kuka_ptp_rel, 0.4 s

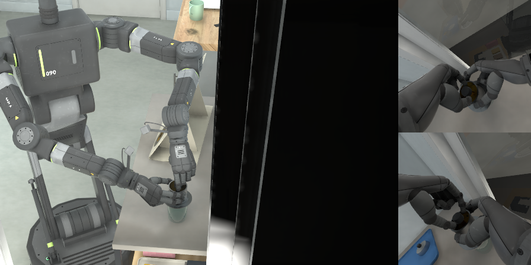R joints 53 -5 -62 45 65 -9 56, 621 203 131, 6 94 -34, 100 -7 0, 53, tips 16 14 124, 24 81 126, 7 82 126, -10 43 56, -22 42 51. L joints 86 38 -96 77 70 -50 33, 622 202 159, -2 1 -100, -97 24 2, 16, tips 13 -25 124, 17 -68 125, 7 -45 70, -10 -42 62, -22 -40 56. Torso joints 381. Base. Camera 1769 -350 1311, -70 38 -60, 46 89 3

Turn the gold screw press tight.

R: PTP_REL {A1 0.02, A2 0.00, A3 -0.03, A4 -0.02, A5 0.07, A6 0.02, A7 -0.03}
R: GRIP(37.8)
L: GRIP(0.0)
L: SET_thumb({thumb_x -1.2, thumb_y -19.8, thumb_z -4.1})
L: SET_index({index_x 2.6, index_y 19.6, index_z -4.1})
